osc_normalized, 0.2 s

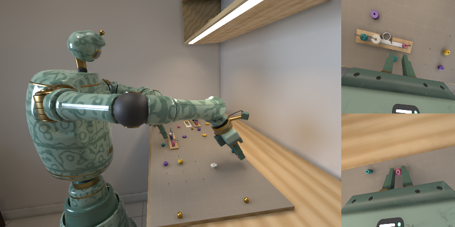R 705 -245 55, 48 2 -88, 5 -100 0, 19. L 432 -25 75, 34 1 -94, 4 -100 0, 22. Base. Camera 443 -843 391, 3 97 -25, 100 -5 -8

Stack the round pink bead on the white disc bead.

[-0.122, 0.138, 0.080, 0.000, 0.000, 0.000, 0.75, -0.019, 0.241, 0.095, -0.004, -0.021, 0.011, 0.59, 0.000, 0.000, 0.000]
